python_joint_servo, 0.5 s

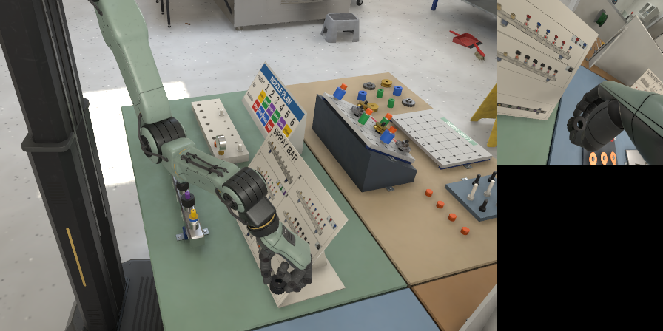R joints 55 26 83 16 -85 -47, 476 -474 157, -17 -10 -98, 98 -16 -16, 28, tips 19 31 149, 31 78 150, 8 79 150, -13 52 68. Torso joints 823. Base. Camera 357 -1114 977, 5 79 -61, 100 -4 3
arm.servo_j([0.965, 0.455, 1.445, 0.275, -1.476, -0.823])
arm.gripper.move(0.028)
arm.move_thumb(0.019, 0.031, 0.149)
arm.move_index(0.031, 0.078, 0.150)
arm.move_middle(0.008, 0.079, 0.150)
arm.move_ring(-0.013, 0.052, 0.068)
torso.move(0.823)
base.move(0.000, 0.000, 0.000)

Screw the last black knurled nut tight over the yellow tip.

arm.servo_j([0.964, 0.456, 1.445, 0.275, -1.476, -0.822])
arm.gripper.move(0.013)
arm.move_thumb(0.023, 0.063, 0.138)
arm.move_index(0.029, 0.063, 0.145)
arm.move_middle(0.007, 0.063, 0.144)
base.move(-0.126, -0.004, 0.074)
